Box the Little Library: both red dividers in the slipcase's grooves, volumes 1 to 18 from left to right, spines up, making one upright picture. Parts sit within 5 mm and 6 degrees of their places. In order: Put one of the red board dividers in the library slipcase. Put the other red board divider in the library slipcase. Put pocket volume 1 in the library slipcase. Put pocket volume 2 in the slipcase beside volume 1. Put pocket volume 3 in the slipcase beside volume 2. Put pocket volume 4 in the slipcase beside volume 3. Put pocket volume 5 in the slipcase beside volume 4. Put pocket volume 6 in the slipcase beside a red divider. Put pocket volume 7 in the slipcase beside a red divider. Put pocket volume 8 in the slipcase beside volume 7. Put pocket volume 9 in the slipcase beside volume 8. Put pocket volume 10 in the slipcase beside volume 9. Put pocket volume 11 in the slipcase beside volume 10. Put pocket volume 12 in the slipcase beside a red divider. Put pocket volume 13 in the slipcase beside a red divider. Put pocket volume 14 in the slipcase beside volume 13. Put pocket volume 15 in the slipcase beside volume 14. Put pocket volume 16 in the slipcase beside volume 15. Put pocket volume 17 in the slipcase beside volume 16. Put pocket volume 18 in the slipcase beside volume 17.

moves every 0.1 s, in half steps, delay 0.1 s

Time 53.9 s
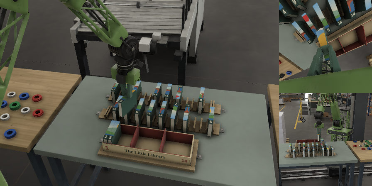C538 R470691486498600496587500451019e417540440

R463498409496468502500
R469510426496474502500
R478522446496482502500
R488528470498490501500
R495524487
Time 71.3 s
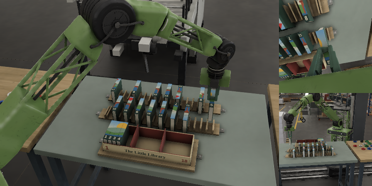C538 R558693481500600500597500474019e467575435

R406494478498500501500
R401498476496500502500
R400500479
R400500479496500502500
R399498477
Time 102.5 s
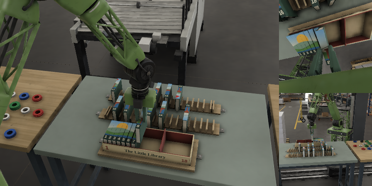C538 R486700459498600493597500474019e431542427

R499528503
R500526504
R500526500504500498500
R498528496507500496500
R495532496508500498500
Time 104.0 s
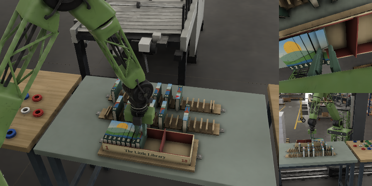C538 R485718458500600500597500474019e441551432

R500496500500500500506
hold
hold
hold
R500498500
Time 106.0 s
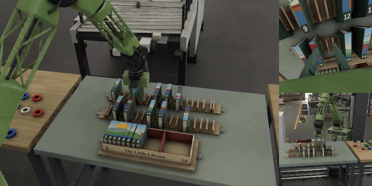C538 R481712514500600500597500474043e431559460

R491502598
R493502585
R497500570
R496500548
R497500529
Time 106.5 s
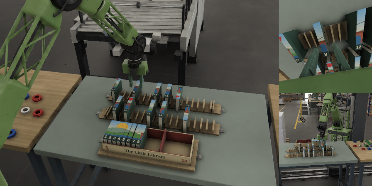C538 R479713537500600500597500474043e428567473

R499500512
hold
hold
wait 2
R500512500
R499522503
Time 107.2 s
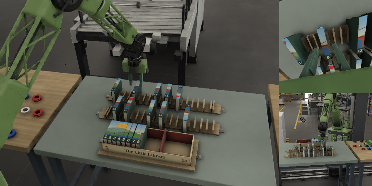C538 R479713540500600500597500474043e428568475

R499524503
R500518500500500500467
R500510500
R501506502
hold
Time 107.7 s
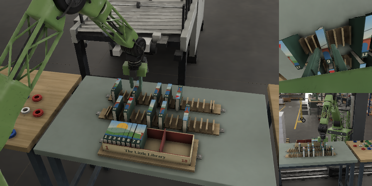C538 R479718540500600500597500474028e429571477

hold
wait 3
R500498500
R500488500
R500470500
R500440500
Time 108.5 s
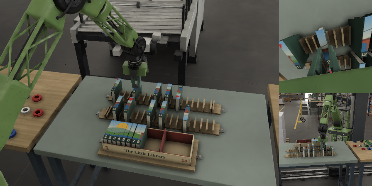C538 R479716540500600500597500474019e429571477

R499416498
R498408496
R502414490
R505436468
R509462441498500501500
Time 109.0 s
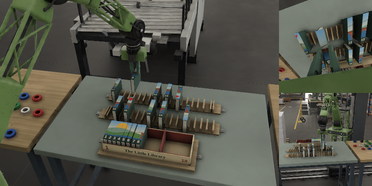C538 R479696539500600500597500474019e423560469

R515484417
R516496403496500502500
R515498397
R515500397496500500500
R515498397
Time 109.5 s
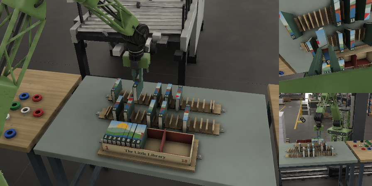C538 R483691513499600498597500474019e423551454

R515500397
R515500397496500502500
R515498397
R516498398496500500500
R515498397
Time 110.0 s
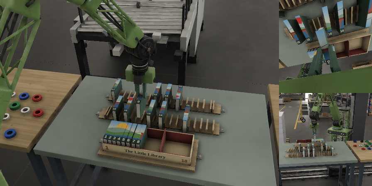C538 R487691484499600496597500474019e426544439

R515500401496500500500
R515502406
R510512426
R508524448498500501500
R505526472
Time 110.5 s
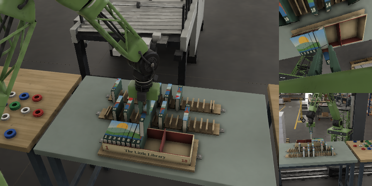C538 R490693460499600494597500474019e428540426

R501522488
R499512498
hold
hold
hold
hold
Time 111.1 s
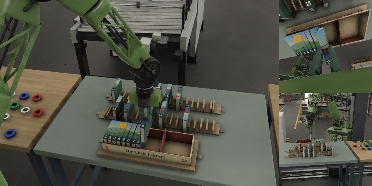C538 R490697457498600494597500474019e431542425

R500508500
R500518500499500498500
R500526500
R500528500
R501528502
R500526504
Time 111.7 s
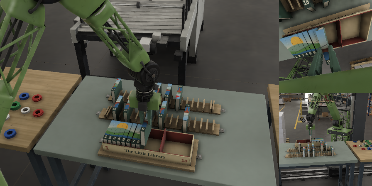C538 R490702457499600493597499474019e434544427

R499526503504500498500
R498528496508500498500
R495532496508500498500
R494534497506500499500
R495534498504500500500
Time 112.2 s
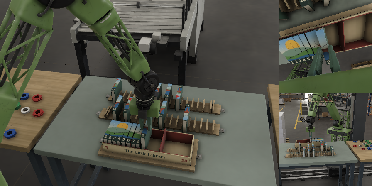C538 R490711457500600497597499474019e439548429

R499528498504500498500
R498520501
R498512501
hold
hold
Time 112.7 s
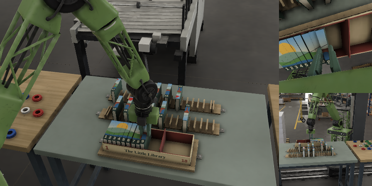C538 R489718457501600500597499474019e443551431

hold
R500498500500500500510
R500498500500500500506
hold
hold
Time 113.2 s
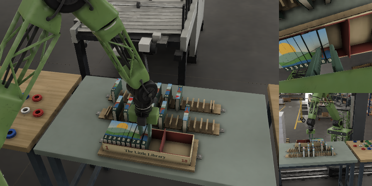C538 R489717457501600500597499474025e443551431

hold
R500498500
R500486500
R497474504500500500518
R488474516
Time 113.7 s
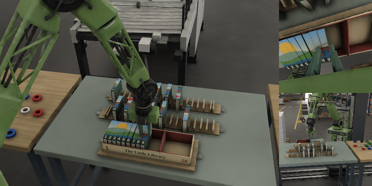C538 R489715457501600500597499474025e442550430

R478482535
R465492557
R452498576
R446502586
R444502587501500502500
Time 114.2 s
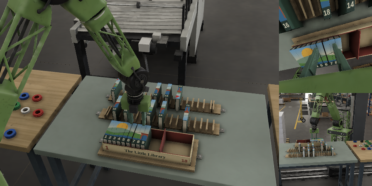C538 R480712472502600500597498474043e434548437

R444502587
R447502587
R447502587
R446502586501500502500
R452502576
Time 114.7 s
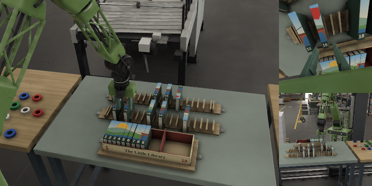C538 R467713494501600500597499474043e424550452

R460502560
R473500542
R485500526
R494500510
hold
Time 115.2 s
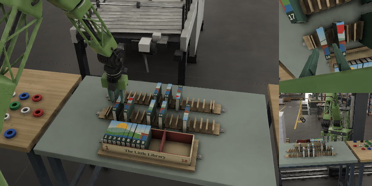C538 R457713509500600500597500474043e418552461

hold
R500500500
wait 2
R500510500
R499522503
R499524503
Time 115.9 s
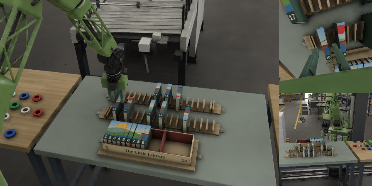C538 R457714509500600500597500474043e418552462

R501520502500500500467
R500512500
R500506500
R500500500
hold
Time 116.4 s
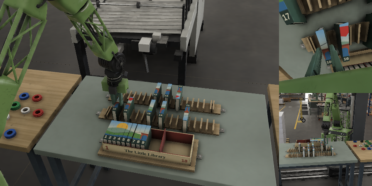C538 R457718510500600500597500474026e420555464

hold
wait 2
R500498500
R500484500
R500466500
R499436498
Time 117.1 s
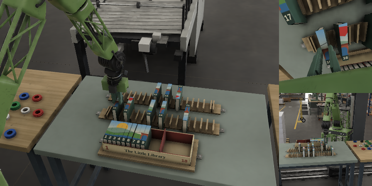C538 R457716510500600500597500474019e419554463

R500414500
R503404496
R510414488
R527442465498500501500
R544468442
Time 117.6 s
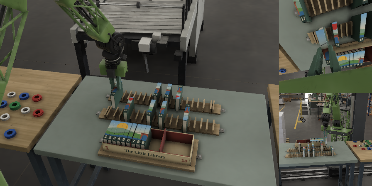C538 R459693507500600500597500474019e411543451

R556488427496500502500
R561496415496500500500
R564502411496500500500
R564500411496500500500
R564500411496500500500
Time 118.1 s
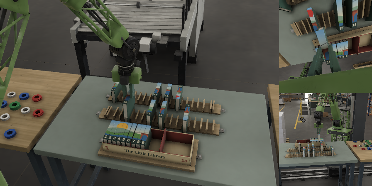C538 R475691485499600497597500474019e418540439

R564500411
R563500414496500500500
R560500418
R549510435
R535522452497500499500
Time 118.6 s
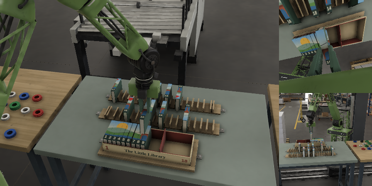C538 R491691461498600495597500474019e428540426

R518528474
R508524489
R501512497
hold
hold
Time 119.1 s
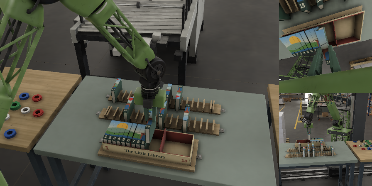C538 R495697456499600493597500474019e434543425

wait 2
R501508502
R501520502
R500528500
R500530500
R501528502
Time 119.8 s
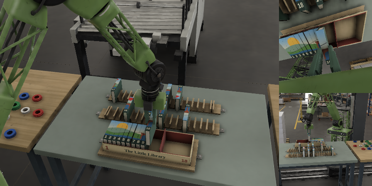C538 R495701456499600493597500474019e436545426

R500526504
R498526501504500500500
R496528497506500499500
R495530496508500498500
R495534498508500498500
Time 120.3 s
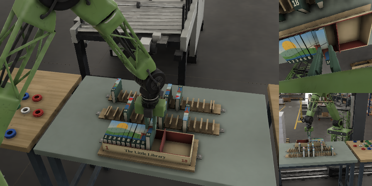C538 R495709456499600496597500474019e441549428

R495532498
R497528499502500499500
R497520499
R499510498
R500504500
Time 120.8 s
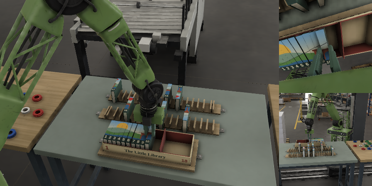C538 R494717456501600500597499474019e445552429

hold
hold
hold
R500498500500500500510
R500498500500500500506
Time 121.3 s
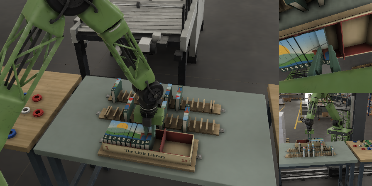C538 R494718456500600500597500474019e446553429

hold
hold
hold
R500496500
R500484500
R502474504500504500518
